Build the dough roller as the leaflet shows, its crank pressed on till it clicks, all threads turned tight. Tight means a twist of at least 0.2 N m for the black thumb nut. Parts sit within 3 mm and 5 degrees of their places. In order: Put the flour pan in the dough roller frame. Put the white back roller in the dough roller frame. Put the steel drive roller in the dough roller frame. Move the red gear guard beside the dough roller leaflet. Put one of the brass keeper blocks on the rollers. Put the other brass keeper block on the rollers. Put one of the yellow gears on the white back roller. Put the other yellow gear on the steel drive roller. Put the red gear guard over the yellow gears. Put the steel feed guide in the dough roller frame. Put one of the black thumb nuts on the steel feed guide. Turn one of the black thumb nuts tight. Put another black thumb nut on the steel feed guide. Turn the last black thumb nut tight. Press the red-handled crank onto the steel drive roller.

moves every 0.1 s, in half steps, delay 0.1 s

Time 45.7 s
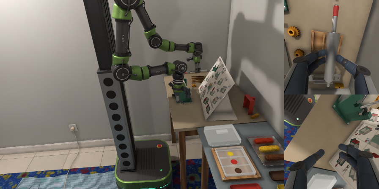C530 R550689541534591524566459563036t500473646i512526646m488526646e460618517 L597697663507600502502498600022t500518644i512479646m488479646e512616636

L475408400461442461500
L474406396459440461500
L472406394459440461500
L470408394457440461500
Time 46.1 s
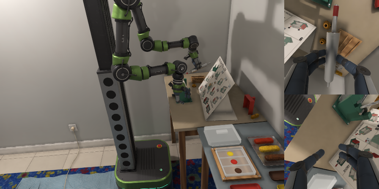C530 R550689541534591524566459563036t500473646i512526646m488526646e460618517 L594682647530595487473521594022t500518644i512479646m488479646e498619634

L466414392457440461500
L452434389455438459500
L434456389455436461500
L414486392453438465500
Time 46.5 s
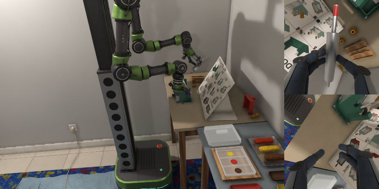C530 R550689541534591524566459563036t500473646i512526646m488526646e460618517 L589669630555581481452549573022t500518644i512479646m488479646e483620633

L400506399455440467500
L391524406456442469500
L387534410458444471500
L385542414458446475500
